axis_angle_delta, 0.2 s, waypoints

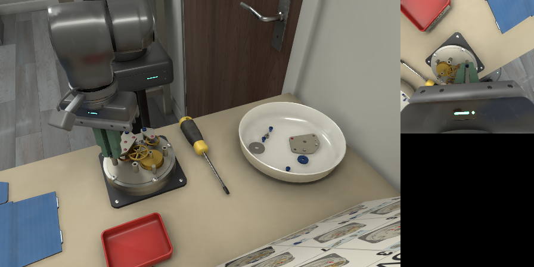R 554 -108 72, 0 0 -100, -50 -86 0, 8. Camera 975 -101 485, -68 27 -69, 36 93 1

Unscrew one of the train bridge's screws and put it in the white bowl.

position: 0.0 0.1 0.0; rotation: 0.00 0.00 1.00 28.5; gripper: 0.0
